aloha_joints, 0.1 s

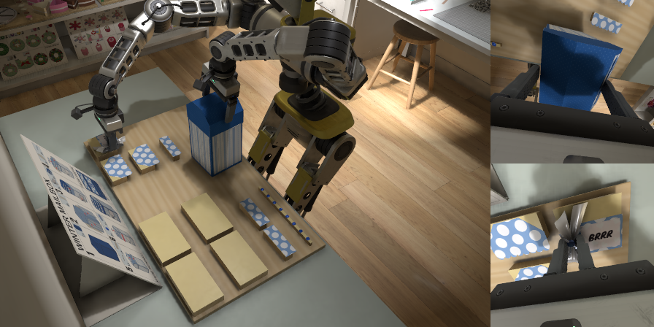R joints 98 21 -125 58 -67 64 32, 589 -191 52, 7 0 -100, -1 -100 0, 16. L joints 139 23 -120 118 -48 55 76, 329 23 233, 1 -20 -98, 6 -98 21, 102. Torso joints 380. Base. Camera 854 924 1018, -41 -59 -70, -83 56 2
[2.434, 0.397, -2.101, 2.066, -0.831, 0.959, 1.335, 0.93, 1.712, 0.358, -2.185, 1.015, -1.172, 1.122, 0.551, 0.14, 0.380, 0.000, 0.000, 0.000]

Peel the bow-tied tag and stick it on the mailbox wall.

[2.433, 0.397, -2.101, 2.066, -0.832, 0.959, 1.335, 0.87, 1.713, 0.358, -2.185, 1.016, -1.172, 1.123, 0.552, 0.11, 0.380, 0.000, 0.000, 0.000]
